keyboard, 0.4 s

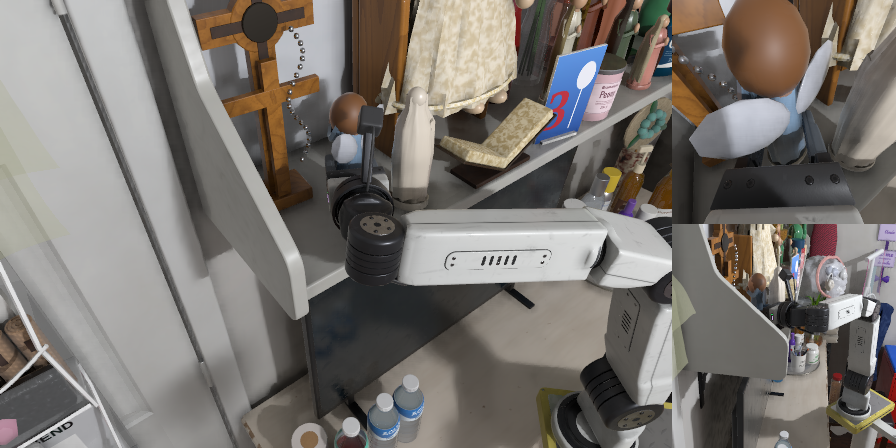R 5 369 526, -11 14 98, 99 0 11, 40. Camera 438, -2 67 74, 100 3 0

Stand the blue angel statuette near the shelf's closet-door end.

> a17 f9 s51 q11 x39
